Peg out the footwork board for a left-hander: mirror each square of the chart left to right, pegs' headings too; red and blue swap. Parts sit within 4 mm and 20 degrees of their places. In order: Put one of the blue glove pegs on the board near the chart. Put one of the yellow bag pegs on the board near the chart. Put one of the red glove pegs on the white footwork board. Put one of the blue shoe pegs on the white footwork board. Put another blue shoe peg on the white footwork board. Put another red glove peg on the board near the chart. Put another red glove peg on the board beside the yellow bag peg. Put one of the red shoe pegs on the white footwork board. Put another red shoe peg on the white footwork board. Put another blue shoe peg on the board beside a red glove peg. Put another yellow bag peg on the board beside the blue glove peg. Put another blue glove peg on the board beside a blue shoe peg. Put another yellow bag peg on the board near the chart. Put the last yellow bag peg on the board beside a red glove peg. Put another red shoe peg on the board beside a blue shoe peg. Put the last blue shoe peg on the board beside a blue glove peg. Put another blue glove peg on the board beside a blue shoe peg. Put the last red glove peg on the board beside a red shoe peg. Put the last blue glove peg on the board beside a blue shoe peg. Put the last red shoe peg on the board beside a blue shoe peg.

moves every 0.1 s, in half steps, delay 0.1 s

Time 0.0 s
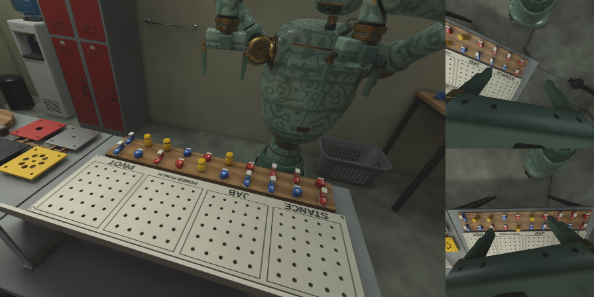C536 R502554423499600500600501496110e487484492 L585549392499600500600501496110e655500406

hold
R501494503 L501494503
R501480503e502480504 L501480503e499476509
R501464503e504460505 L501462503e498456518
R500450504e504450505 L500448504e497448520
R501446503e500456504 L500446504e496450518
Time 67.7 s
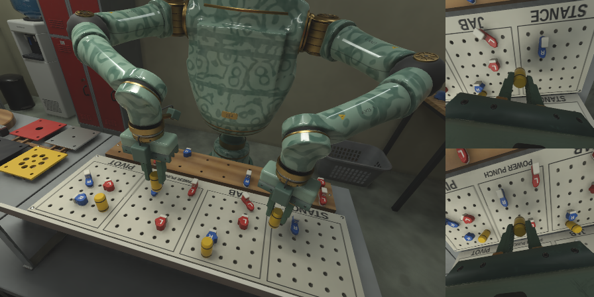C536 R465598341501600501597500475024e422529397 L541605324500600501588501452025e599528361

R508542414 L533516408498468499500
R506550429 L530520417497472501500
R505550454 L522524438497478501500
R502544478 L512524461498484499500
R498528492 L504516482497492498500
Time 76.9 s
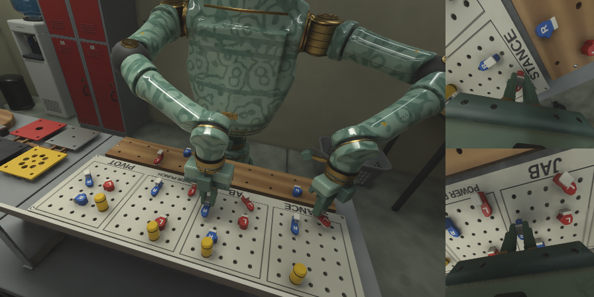C536 R497615346500600500597500475014e445539391 L574615344500600499586501551014e629529379

hold
R502500501
R502502501 L499502502
R502506501 L499506502
R502508501 L500508500
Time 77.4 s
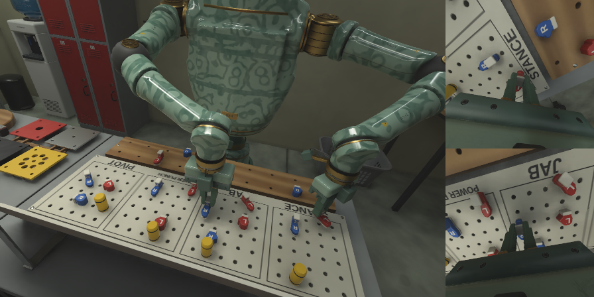C536 R497615346500600500597500475014e445539391 L574615344500600500586500550014e629530379

R501510503 L500510500
R501510503 L499510502
R500510500 L500510500
R500510500 L500510500
R500510500 L500508500
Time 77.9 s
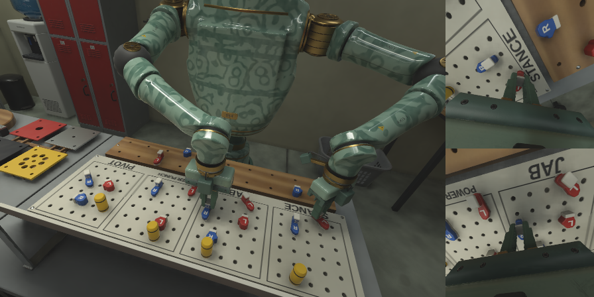C536 R498618346500600500597500475014e446541392 L574618344500600500586500550014e628531378

L500506500
hold
hold
L500500500
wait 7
R500500500500500500528 L500500500500500500528
hold
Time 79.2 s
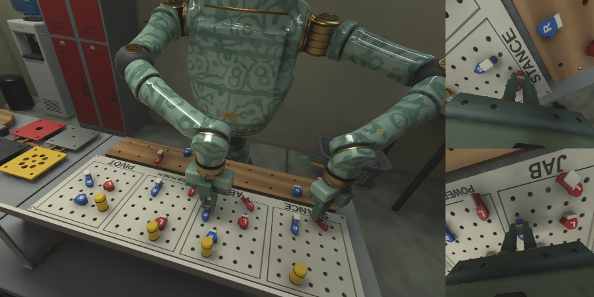C536 R498619346500600500597500475014e446541392 L574619344500600500586500550014e628531378

hold
hold
R501498503
R501490503 L499490502
R499474502 L499476502
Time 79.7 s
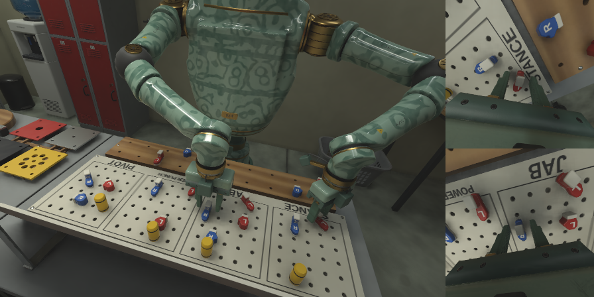C536 R498619347500600500597500475042e446541392 L574619344500600500586500550042e628531378

R494466513 L502468508500506500500
R488468535 L509472520500514500500
R478476559 L515480533500522500500
R469482582 L521486546500530500500
R465488596 L524490557500534500500
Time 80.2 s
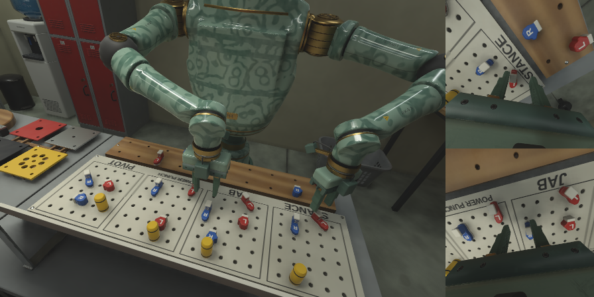C536 R493611358500600499597500475042e434535393 L577612350500600500593500536042e634528384

R463492602 L524494560500536500500
R463498602 L525498558501536498500
R464502600 L527502556501534498500
R463504599 L525504558500534500500
R463508599 L525506558500534500500
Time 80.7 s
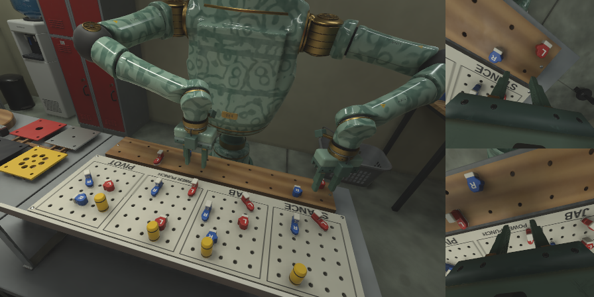C536 R485611382500600499597500475042e420533399 L583612364500600500600500507042e641528392

R465512596 L523508554500534500500
R469514589 L521512550502532501500
R474518573 L517516541503526499500
R482522552 L512518526500520500500
R489518529 L505512515500512500500
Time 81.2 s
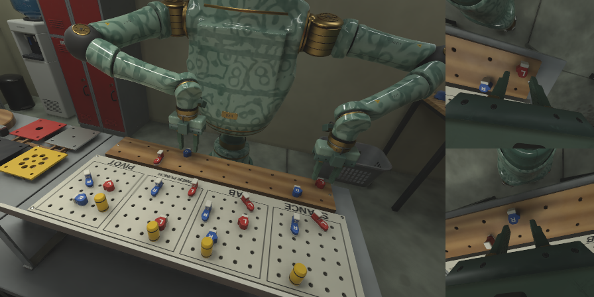C536 R476615405500600499597500475042e408536409 L589616378500600500597500477042e647527403

R495508511 L503504507
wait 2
L500500500
hold
L500500500
L503500499
hold
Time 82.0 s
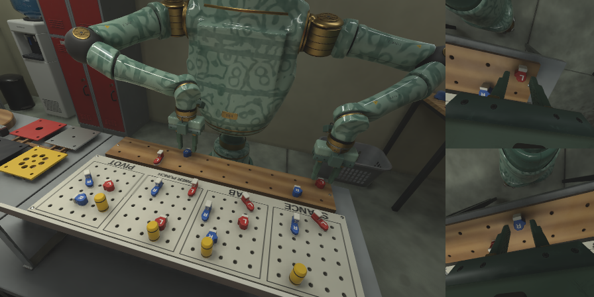C536 R475616407500600500597500475042e407537410 L589617378500600500597500475042e647527404

L500500500
hold
hold
R500510500 L500510500
R499520502 L502520501
R499524502 L502524501
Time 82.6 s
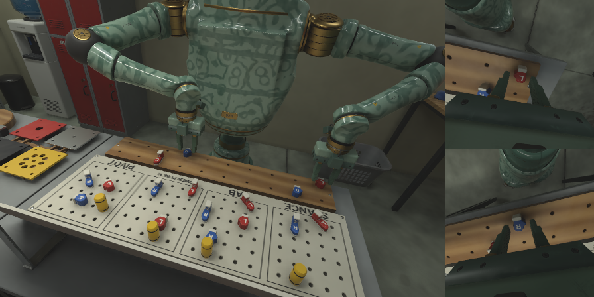C536 R475619407500600500597500475042e408539410 L589619378500600500597500475042e647528403

R502522501 L500520500
R502512501 L499512502
hold
hold
R500500500
hold
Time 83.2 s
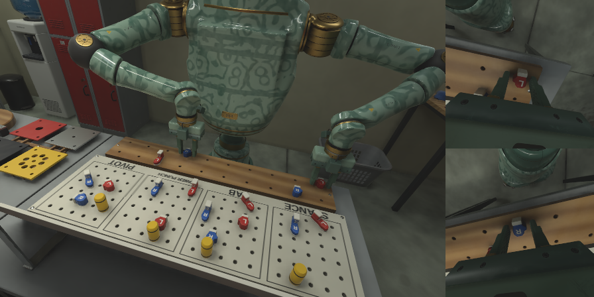C536 R475622407500600500597500475042e408541410 L589622378500600500597500475042e646529401

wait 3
R501498498
hold
R500500500
hold
R499500502500500500460 L500500500500500500460
R500500500500500500460 L500500500500500500460
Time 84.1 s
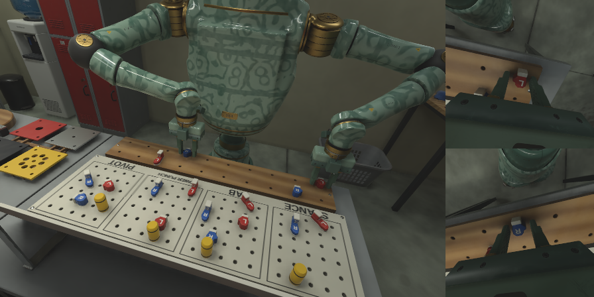C536 R475622407500600500597500475027e408541410 L589622378500600500597500475034e646529401

R502500501500500500473 L500500500500500500467
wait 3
L500498500
hold
R500490500 L500490500
R500474500 L500474500
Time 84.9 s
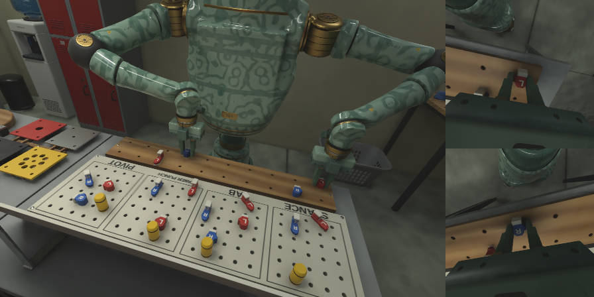C536 R475622407500600500597500475026e408540410 L589622378500600500597500475027e646529402

R498462492 L499464494
R493460477 L494462482
R485462456 L488464462
R476466431 L480466441
R471472417 L474472428e475496452
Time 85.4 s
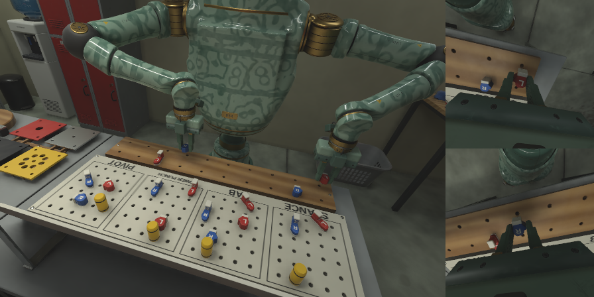C536 R473612400500600500597500475026e406531410 L587612372500600500597500475027e645527400

R471478409 L473478422498500499500e468494445
R469484408 L472484419
R469488408 L472488419
R469494408 L472494419
R469498408 L472496419
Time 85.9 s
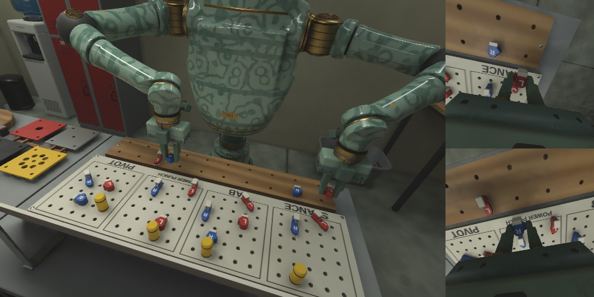C536 R466607378500600501597500475026e406527409 L581608353500600500597500475027e638526388

R469504408 L472502419
R469510408 L474508420
R471518414497500501500 L475518426
R473530425 L479530435
R481536444 L484536453
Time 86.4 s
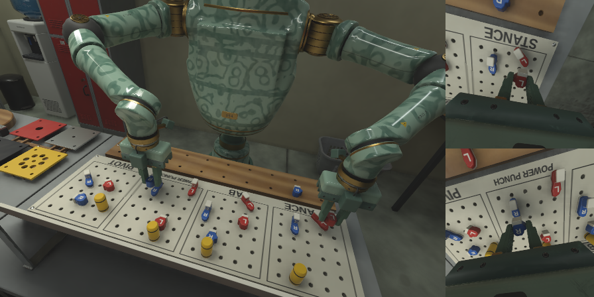C536 R457610351500600501597500475026e414532403 L573611329500600501597500475027e622530373

R489540468 L491536473e471514482
R497530486 L497528489
R499514497
hold
hold
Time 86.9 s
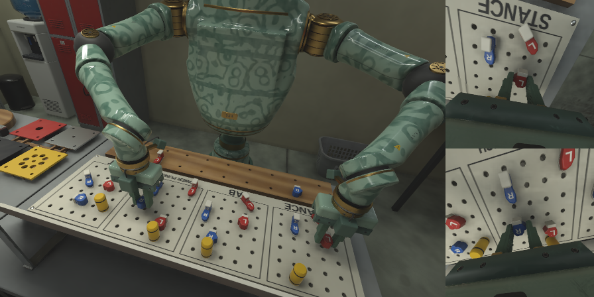C536 R455617345500600500597500475026e418537401 L571617324500600500597500475027e618533370

hold
hold
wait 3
R500502500 L501500503
R499504502 L501504503
R501506503 L501508503
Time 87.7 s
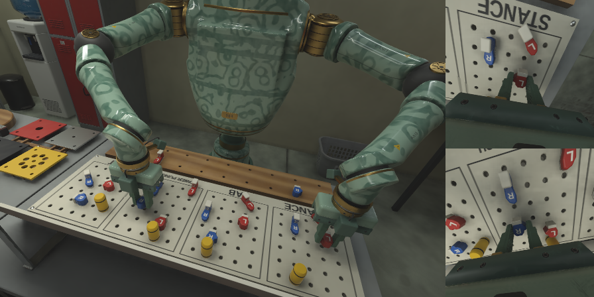C536 R455618345500600500597500475026e418537401 L571618324500600500597500475027e618533371

R501508503 L499508502
R502510501 L500510500
R502510501 L500510500
R500510500 L499510502
R500510500 L499510502
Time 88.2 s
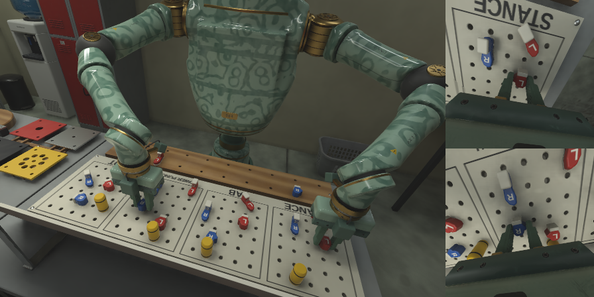C536 R455621345500600501597500475026e419539401 L571621324500600500597500475027e617534370

R500506500 L502508501
hold
hold
R501500503
hold
hold
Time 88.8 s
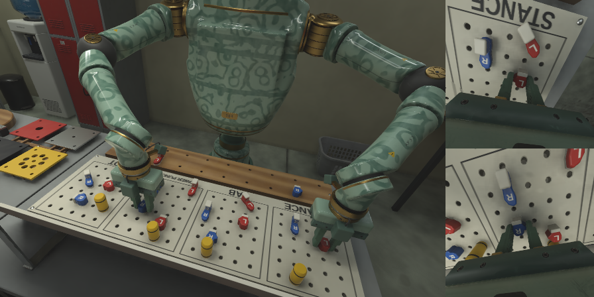C536 R455622345500600500597500475026e419539401 L571622324500600500597500475027e617535370

R500500500500500500516 L499498502500500500516
hold
hold
hold
R501490503 L500492500
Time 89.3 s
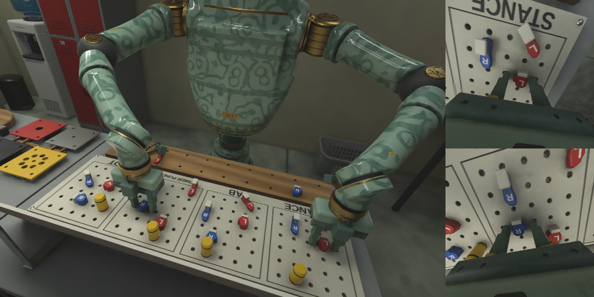C536 R455622345500600500597500475042e419539401 L571622324500600500597500475043e617535370

R499476502 L500476500
R499466513 L499464509
R500464535 L500462523
R497468562 L498468546
R496474587 L494474567
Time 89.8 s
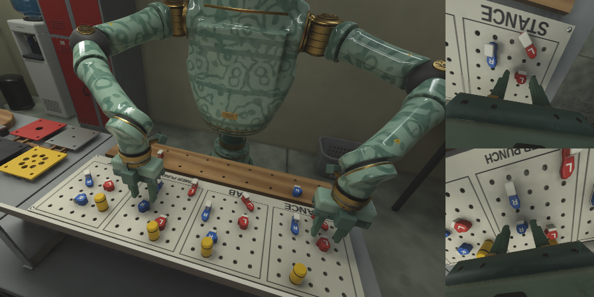C536 R455614352500600500597500475042e412534405 L571614329500600499597500475043e621531373

R494480605 L494484583
R496486610 L493490587
R497492611 L492498589
R497496611 L493504587
R495500607 L493508585
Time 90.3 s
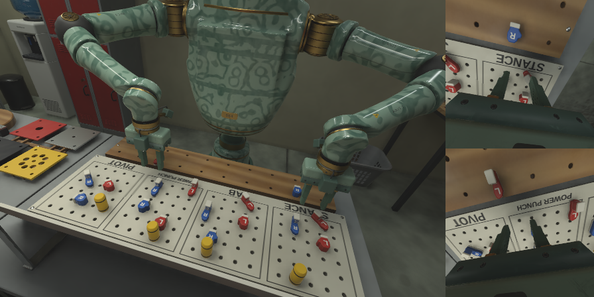C536 R454611380500600499597500475042e398530419 L569612352500600499597500475043e630529379

R495504600 L492510577
R497512585 L495516565
R499518563 L497520547
R499516537 L498518527
R499508516
